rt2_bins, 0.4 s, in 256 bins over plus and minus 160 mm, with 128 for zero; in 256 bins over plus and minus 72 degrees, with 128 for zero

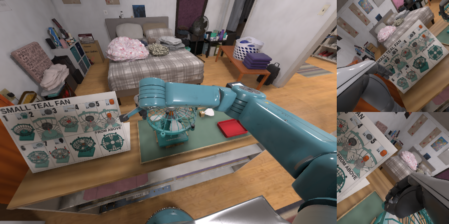R 506 2 193, 8 2 -100, 97 20 9, 5, tips 15 37 124, 24 57 126, 6 57 125. L 300 427 317, 0 0 -100, -100 0 0, 96, tips 15 12 123, 21 -106 124, 4 -106 125. Base. Head -14 46. Camera 159 -20 550, 68 -17 -72, -25 -97 0

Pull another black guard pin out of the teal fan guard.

0 128 128 147 128 128 128 255 128 129 128 128 127 128 128 128 128 128 128 128 128 128 128 0 128 128 128 128 128 128 128 128 128 128 128 128 128 128
